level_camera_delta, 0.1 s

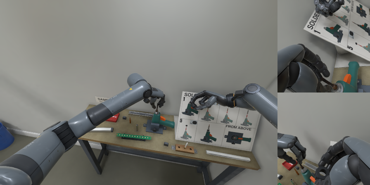R 285 445 445, -80 58 -15, -19 0 98, 23, tips 16 27 123, 25 67 124, 6 66 124, -14 43 56. L 104 503 499, 6 100 4, -90 8 -43, 16, tips 17 -31 123, 25 -63 124, 6 -64 124, -13 -41 66. Base. Camera 708, 0 63 78, 100 0 0

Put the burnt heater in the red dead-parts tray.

R500500500500500500485t501514496i500492498m500492497r500500500 L500501499500500500497t500498500i500502500m500501500r500500497 B500500500
